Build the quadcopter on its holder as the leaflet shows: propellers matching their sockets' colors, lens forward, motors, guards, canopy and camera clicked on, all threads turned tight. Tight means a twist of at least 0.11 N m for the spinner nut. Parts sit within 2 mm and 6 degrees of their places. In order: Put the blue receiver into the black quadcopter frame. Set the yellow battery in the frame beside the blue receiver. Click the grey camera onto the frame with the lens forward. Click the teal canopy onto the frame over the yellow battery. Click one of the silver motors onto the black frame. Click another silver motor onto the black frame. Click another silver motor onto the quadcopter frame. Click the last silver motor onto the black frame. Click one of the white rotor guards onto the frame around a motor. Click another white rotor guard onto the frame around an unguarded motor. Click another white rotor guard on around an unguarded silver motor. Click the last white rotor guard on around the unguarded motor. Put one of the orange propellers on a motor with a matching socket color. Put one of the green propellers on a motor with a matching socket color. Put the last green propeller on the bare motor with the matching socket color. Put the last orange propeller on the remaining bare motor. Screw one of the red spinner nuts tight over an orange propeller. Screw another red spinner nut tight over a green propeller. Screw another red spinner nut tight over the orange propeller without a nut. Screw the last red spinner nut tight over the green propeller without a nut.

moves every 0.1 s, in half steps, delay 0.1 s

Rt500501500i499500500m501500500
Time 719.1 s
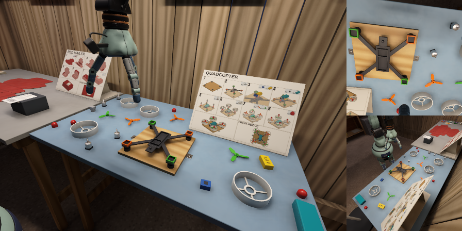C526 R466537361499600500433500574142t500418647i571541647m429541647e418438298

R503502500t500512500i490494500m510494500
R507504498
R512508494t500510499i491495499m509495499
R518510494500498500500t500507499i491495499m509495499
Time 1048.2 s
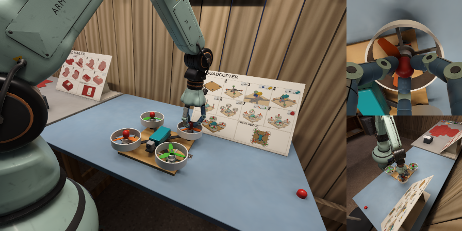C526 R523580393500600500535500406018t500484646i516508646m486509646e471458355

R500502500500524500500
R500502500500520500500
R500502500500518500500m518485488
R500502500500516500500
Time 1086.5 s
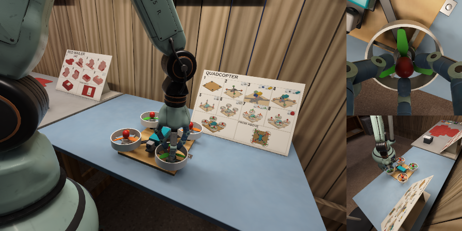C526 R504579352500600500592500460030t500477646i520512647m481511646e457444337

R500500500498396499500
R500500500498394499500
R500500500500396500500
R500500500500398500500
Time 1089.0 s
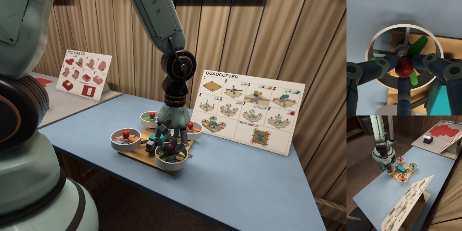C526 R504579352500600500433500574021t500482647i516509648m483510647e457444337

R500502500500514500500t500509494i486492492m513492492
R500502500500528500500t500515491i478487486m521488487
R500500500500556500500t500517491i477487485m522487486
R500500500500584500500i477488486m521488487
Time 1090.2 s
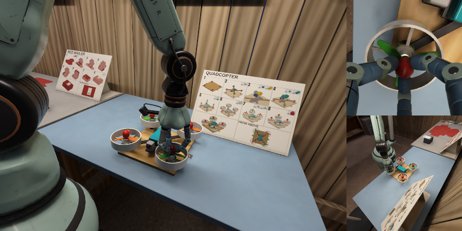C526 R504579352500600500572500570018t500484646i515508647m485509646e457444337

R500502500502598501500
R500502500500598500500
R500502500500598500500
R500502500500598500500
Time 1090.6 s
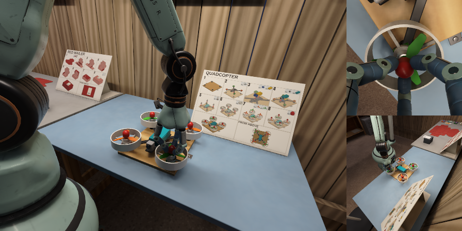C526 R504579352500600500600500502018t500484646i515508647m485509646e457444337

R500502500500600500500
R500502500501600498500
R500502500503598500500
R500502500502598501500
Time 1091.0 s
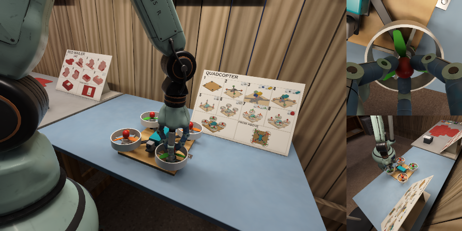C526 R504579352500600500575500434018t500484646i515508647m485509646e457444337

R500502500500590500500
R500502500500580500500i476490486m520487487
R500502500500566500500
R500502500500556500500
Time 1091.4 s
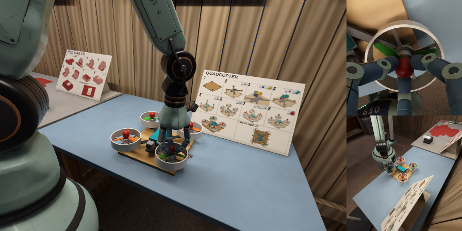C526 R504579352500600500516500401018t500484646i515508647m485509646e457444337

R500502500500546500500
R500502500500538500500
R500502500500532500500
R500502500500528500500
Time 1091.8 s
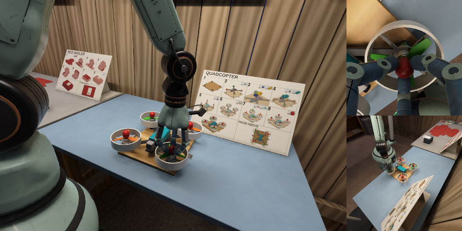C526 R504579352500600500480500402018t500484646i515508647m485508646e457444337

R500502500500526500500
R500502500500526500500
R500502500500526500500
R500502500500524500500
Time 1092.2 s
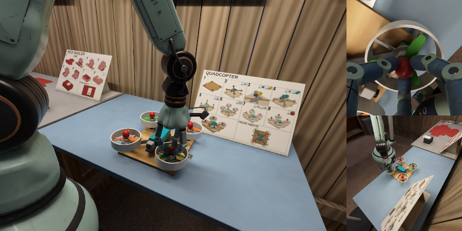C526 R504579352500600500459500409018t500484646i515508647m485509646e457444337

R500502500500520500500
R500502500500518500500
R500502500500516500500i475492486
R500502500500512500500
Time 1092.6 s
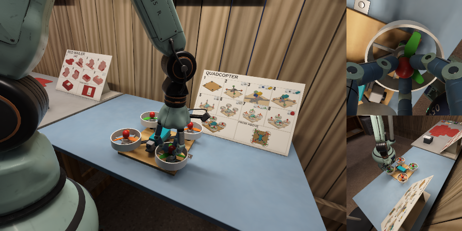C526 R504579352500600500445500416018t500484646i516507647m486510646e457444337

hold
hold
R500502500500508500500
R500502500500514500500
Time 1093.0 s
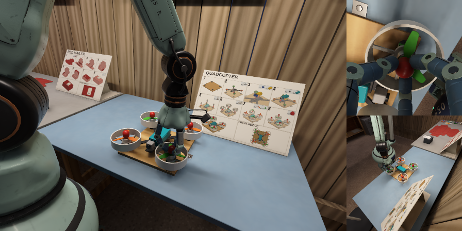C526 R504579352500600500441500419018t500484646i516507647m486510646e457444337

R500502500500516500500i474493486m518485488
R500502500500516500500
R500502500500516500500
R500502500500516500500
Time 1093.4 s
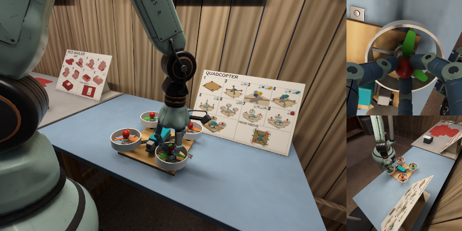C526 R504579352500600500432500427018t500484646i516507647m486510646e457444337

Rt501515492i474494485m518484487
hold
hold
R500502500500504500500t501515492i473495485
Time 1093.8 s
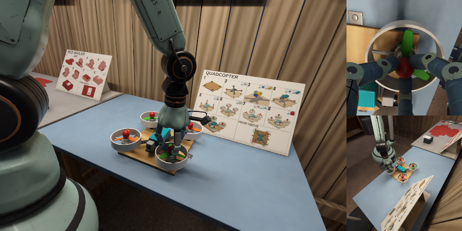C526 R504579352500600500427500431018t500484646i516507647m486510646e457444337

R500502500500508500500
Rm517483488
hold
hold
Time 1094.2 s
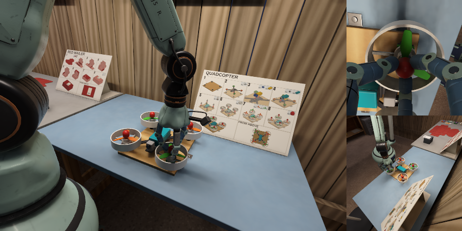C526 R504579352500600499425500434018t500484646i516508646m486510646e457444337

Rt500508497i486496494m509491495
Rt500501500i499500500m501500500
Rt500498500i502501500m498501500
R500498497t500496500i503502500m496502500
R500486497t500493500i505505500m493502500
R500468500t500492500m493502500
R500444500t500495500i503503500m496501500
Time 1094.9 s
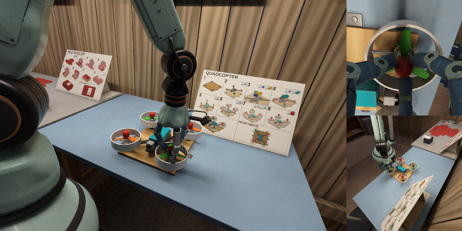C526 R504578352500600500425500434027t500479646i520510647m482512646e456444337

R498426499t500499500
R498418499
R500416500
R500426500
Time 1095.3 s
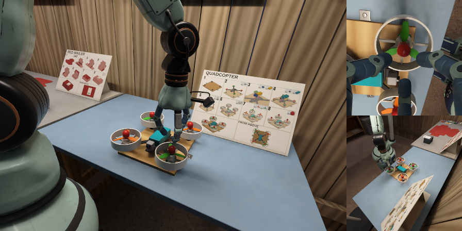C526 R504563352500600500425500434035t500475646i522512647m478513646e445440331

R500444500
R502464501
R500480500
R500490500
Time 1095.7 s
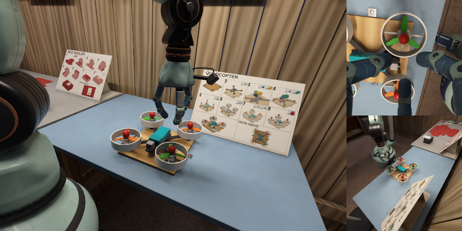C526 R504550352500600500425500434035t500475646i522512647m478513646e436438327

hold
hold
hold
hold
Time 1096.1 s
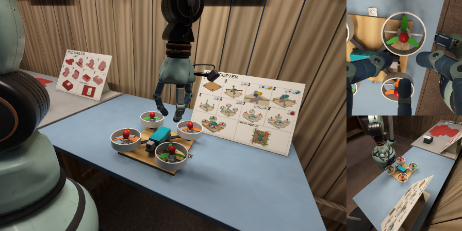C526 R504549352500600500425500434035t500475646i522512647m478513646e436438327

hold
hold
hold
hold
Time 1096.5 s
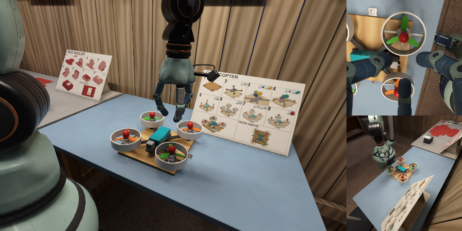C526 R504549352500600500425500434035t500475646i522512647m478513646e436438327

hold
hold
hold
hold
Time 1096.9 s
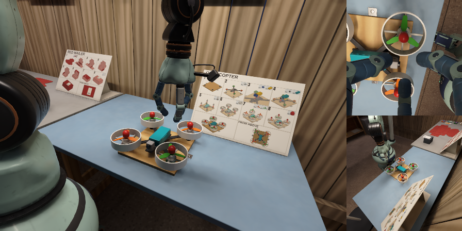C526 R504549352500600500425500434035t500475646i522512647m478513646e436438327

done
